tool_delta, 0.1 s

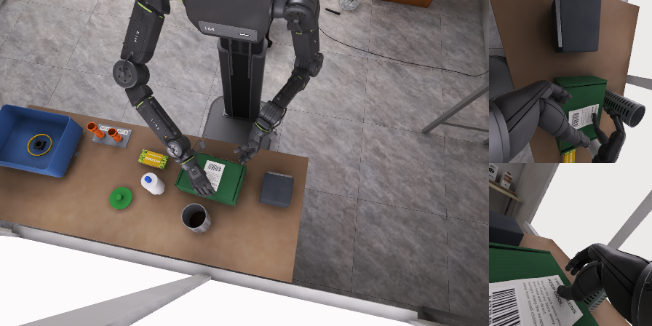R -124 1070 270, 35 89 -29, 37 -42 -83, 28, tips 13 18 104, 17 58 105, 3 59 105, -10 59 102, -23 61 92. L -11 1013 379, -82 15 -55, -26 -95 14, 72, tips 12 3 105, 18 -83 106, 3 -81 106, -11 -80 103, -23 -81 89. Base. Camera 1935, 1 94 33, 100 -1 0

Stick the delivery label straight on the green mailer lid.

R481482492499500500507t502493501i501500500m500500500r500500500l500499500 L543509475499500526509t500508499i500493498m500491500r500491499l500493497 B500500500
